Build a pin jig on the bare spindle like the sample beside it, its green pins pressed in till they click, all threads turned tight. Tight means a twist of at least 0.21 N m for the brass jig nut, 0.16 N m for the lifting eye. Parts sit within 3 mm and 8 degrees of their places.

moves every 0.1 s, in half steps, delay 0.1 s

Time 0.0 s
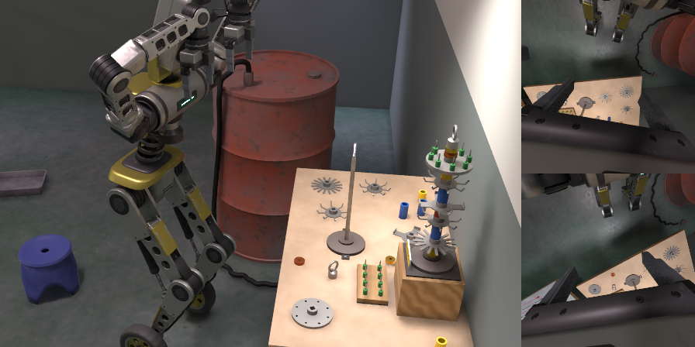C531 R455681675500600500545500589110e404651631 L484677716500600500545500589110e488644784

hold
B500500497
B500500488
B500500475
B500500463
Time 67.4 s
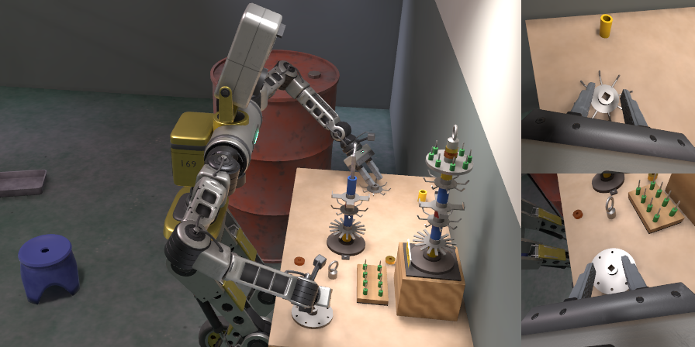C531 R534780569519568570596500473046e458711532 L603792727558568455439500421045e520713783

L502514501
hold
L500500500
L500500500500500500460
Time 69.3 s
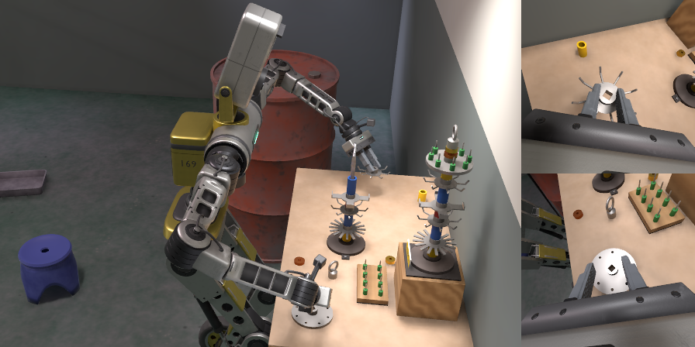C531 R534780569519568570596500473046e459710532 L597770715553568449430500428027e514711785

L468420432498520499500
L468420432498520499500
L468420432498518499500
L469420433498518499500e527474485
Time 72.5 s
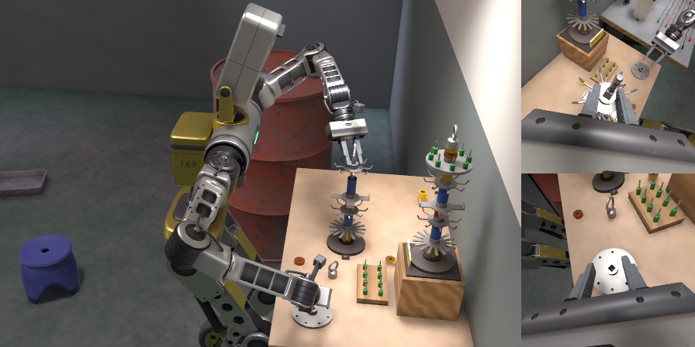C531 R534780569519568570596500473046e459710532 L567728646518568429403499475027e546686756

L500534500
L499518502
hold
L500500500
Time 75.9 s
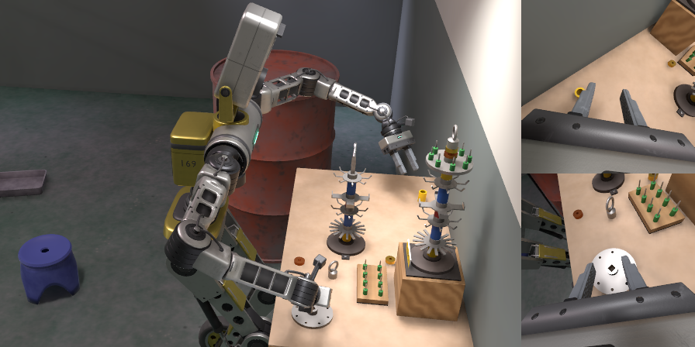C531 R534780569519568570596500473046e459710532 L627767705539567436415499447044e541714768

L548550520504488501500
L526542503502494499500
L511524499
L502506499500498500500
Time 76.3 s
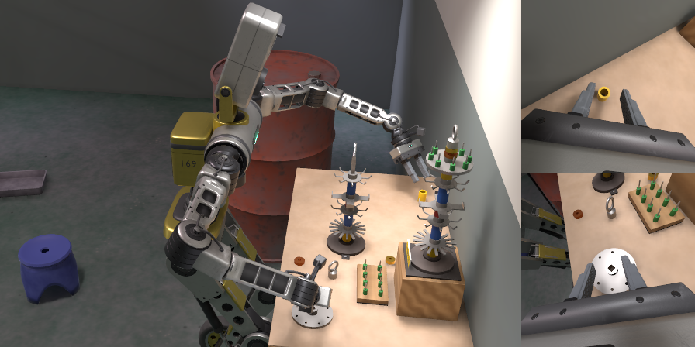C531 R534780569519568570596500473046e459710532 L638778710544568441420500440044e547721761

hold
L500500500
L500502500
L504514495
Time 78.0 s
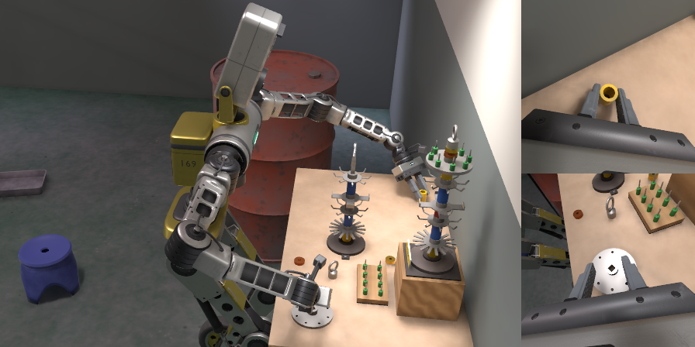C531 R534780569519568570596500473046e459710532 L640793707544568442420500439026e550730753

hold
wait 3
L500480500
L499456498
L489428488
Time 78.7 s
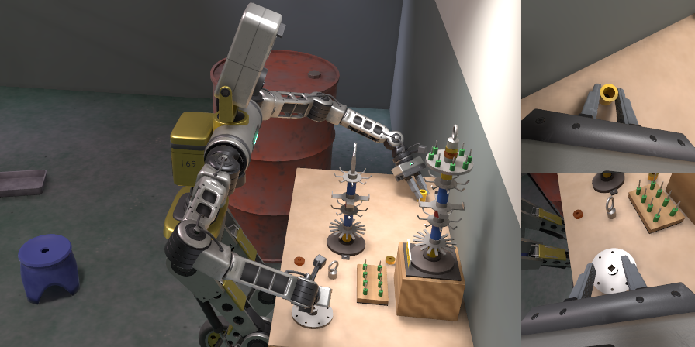C531 R534780569519568570596500473046e459710532 L640792707544568442420500439026e550729754

L473414478500502500500e486434540
L458414467
L446420457501502502500
L441424452501504502500
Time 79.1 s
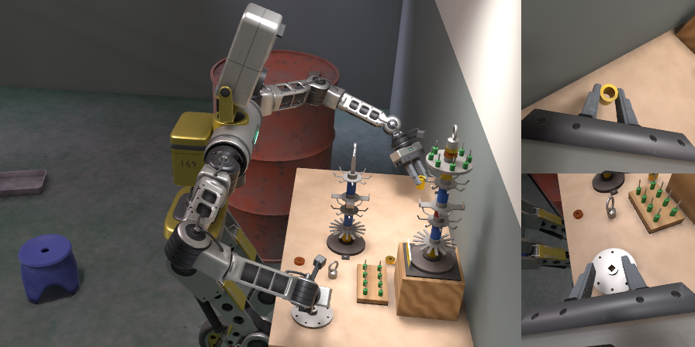C531 R534780569519568570596500473046e459710532 L635774703544568442420500440026e547716762

L441424452
L441424452501504502500
L441424454
L441424454
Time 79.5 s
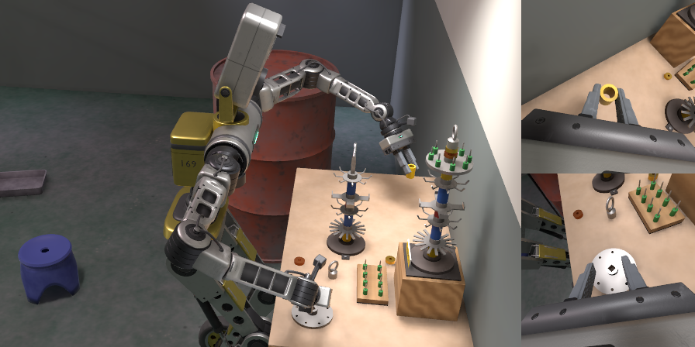C531 R534780569519568570596500473046e459710532 L622757692542569442419500442026e542703767

L441424454500502500500
L439424453e485454502
L438424455499504502500e486454498
L438424455
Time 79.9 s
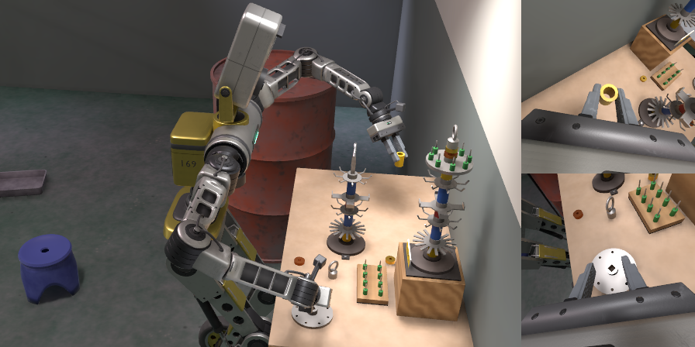C531 R534780569519568570596500473046e459710532 L608740682541570442418501443026e538693768

L440424456
L440424456502502501500
L438426455
L438426455500502500500
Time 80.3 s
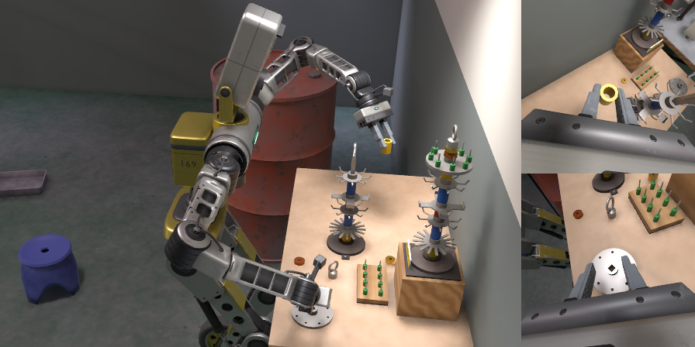C531 R534780569519568570596500473046e458710532 L595723672540570441417500444026e536684767

L439426453e490452478
L438430449498504501500e491450473
L436434442498506499500
L435440437496508499500
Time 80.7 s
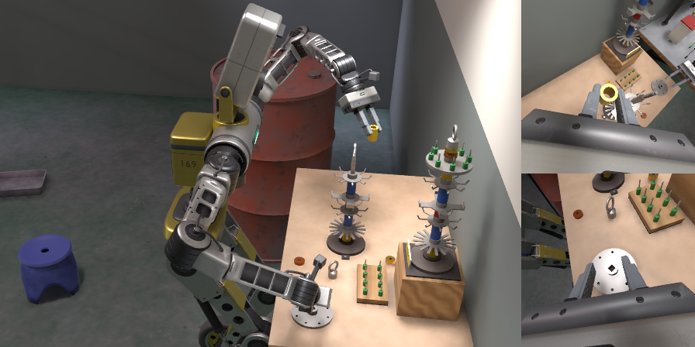C531 R534780569519568570596500473046e458710532 L581707662539570440416500445026e534673762

L439452437496508499500
L459478449496506499500
L479502465498504499500
L492508483
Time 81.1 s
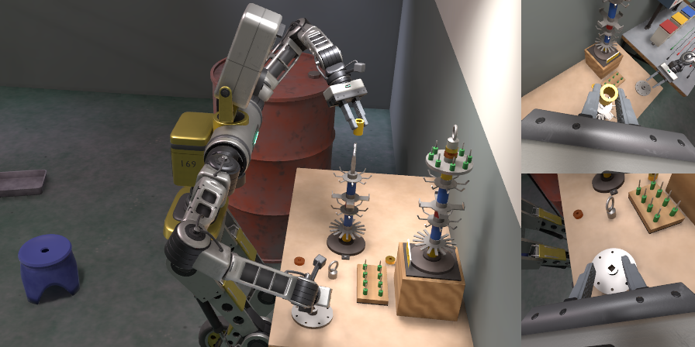C531 R534780569519568570596500473046e458710532 L568697649537569437414500449026e534665754

hold
hold
L502500501
hold
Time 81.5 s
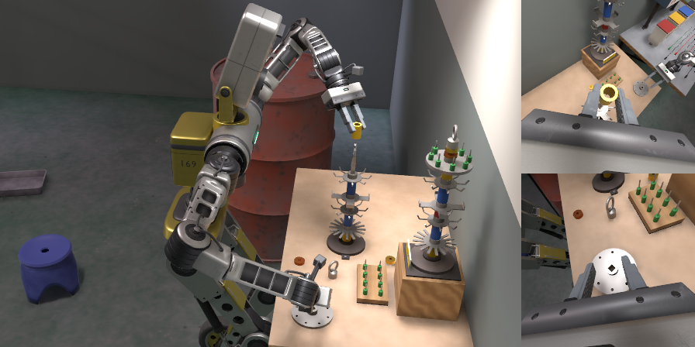C531 R534780569519568570596500473046e458710532 L567698647536568437413500450026e535664752

hold
R503514505 L500518500
R503528511 L500538500
R504544516 L500552500e504504501
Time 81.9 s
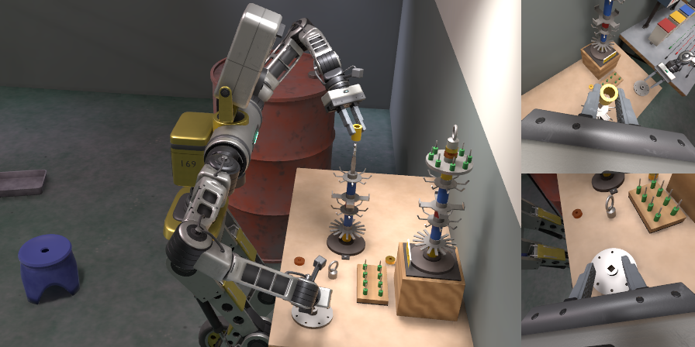C531 R534782570519568570596500473046e459711532 L567701646536568437413500450026e535665752

R504554516 L500556500e504504499
R504548509 L500558500e507506498
R501534504 L500560500
R499516502 L500562500
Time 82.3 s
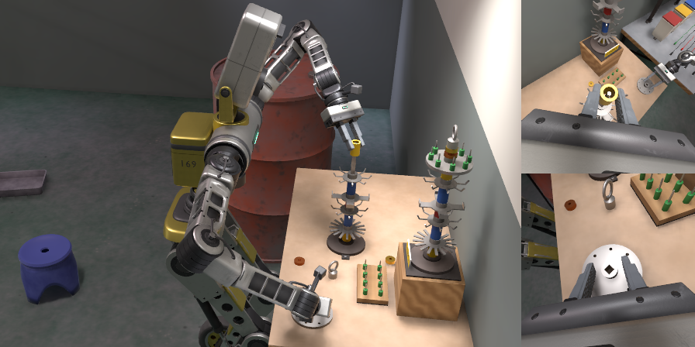C531 R535793572519568571596500474046e465713531 L568714646536568437413500450026e536666752

R500504500500500500460 L500564500
R500502500500500500460 L500554500
R500502500500500500469 L500540500
L500520500
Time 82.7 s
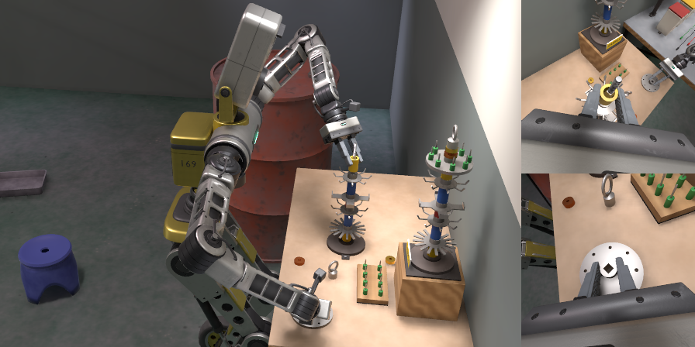C531 R535794573519568571596500473027e466713531 L567726646536568437413500450026e540669751

L500506500
hold
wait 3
R500480500 L500500500500500500519
R501456502
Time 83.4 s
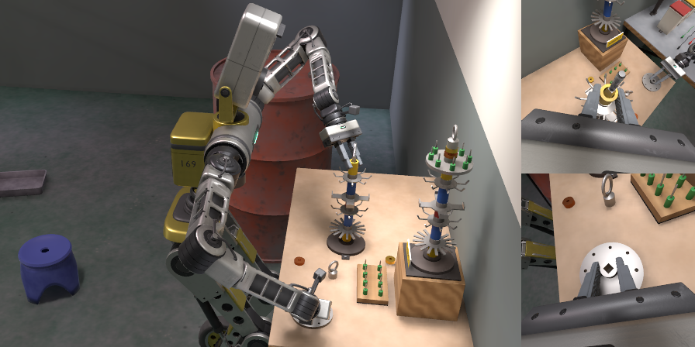C531 R535794573519568571596500473027e466713531 L567728646536568436413500450026e541670750

R507426512
R512408522502502499500 L499498502
R519404537 L492488514
R523408548502504499500 L483476529e471490529
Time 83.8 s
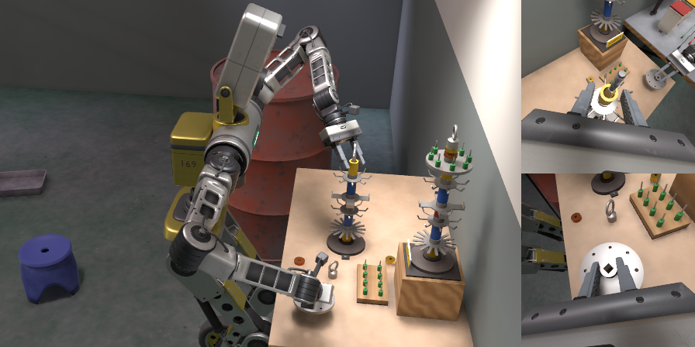C531 R536780575520568570596500473027e460711532 L567728647536568436413500450045e541670751

R526408555502504499500 L479466536
R526410553504504499500 L479466538
R526412553504504499500 L483474530
R528410556502506499500 L482482520502502501500
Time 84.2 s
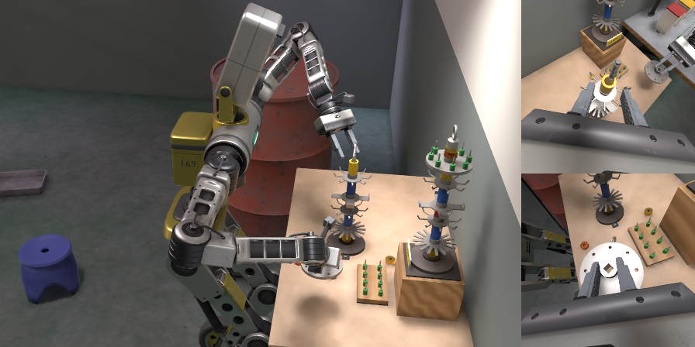C531 R541760586522567571595500470027e460710532 L563721654536568436413500450045e534670759

R526412555502506499500 L463482520506510502500
R525414557502508499500 L439480522509518505500
R526414560502510501500 L425492514513524506500
R526414560502510501500 L423508499513530506503
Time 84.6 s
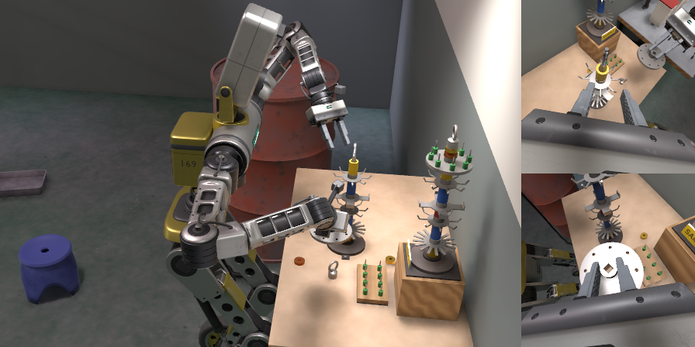C531 R547740599526566570594500466027e467709531 L555717659531571437410500457045e529671765

R526416560502512501500e564482502 L433530479511534505500e517490476
R526416562500514500500e567472505 L447550462510534503500
R526418562501514498500 L453560453508534502500
R525420564502514501500 L454564451506536502500
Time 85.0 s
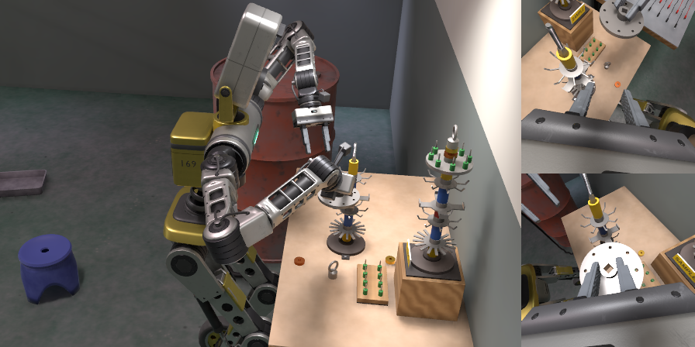C531 R553722613532566568590500457027e482706531 L540723655513577438402500480048e532669760

R525420565502516501500 L456572456506536500500
R525420565500516500500 L461582464504532499500
R526424568500518500500 L469592477500528500500e547520439
R529434573500518500500 L480598490496522501500
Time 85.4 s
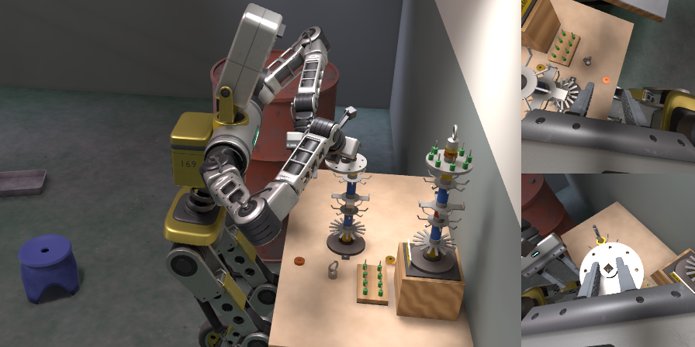C531 R558704627539567563585500447027e499696537 L531739645497580441400500506048e545670744

R532462582499520502500e566434561 L493600508493512502500
R534492585498520501500e559442563 L503598524491506502500
R527514564498514499500e542466548 L511594534487500502500
R517524536500508500500 L516592538485496502500
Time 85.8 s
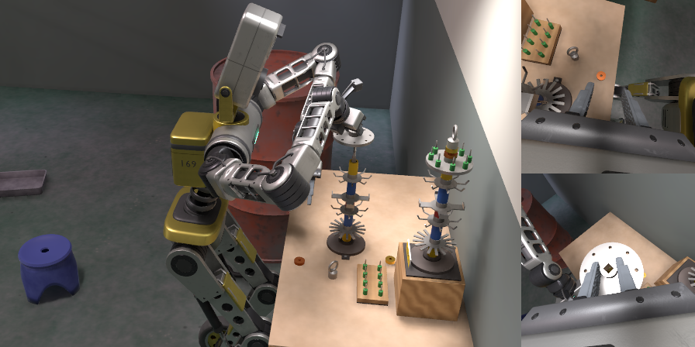C531 R565696645547568556576500435027e514681550 L528761646489578438402500518048e554684740

R509518513 L520592539487496501500
L518586539489496501500
L514568531491496502500e470576552
R498498499 L510548522494496500500e472560540
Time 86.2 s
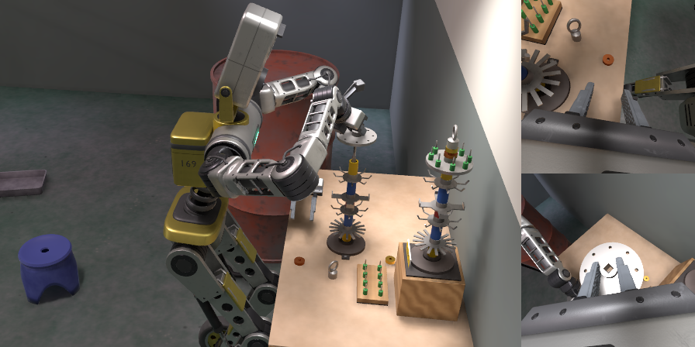C531 R568700650549568554574500433027e518680554 L532781654489570430401499515048e552708755

L505524512496498499500
L503506503
hold
hold
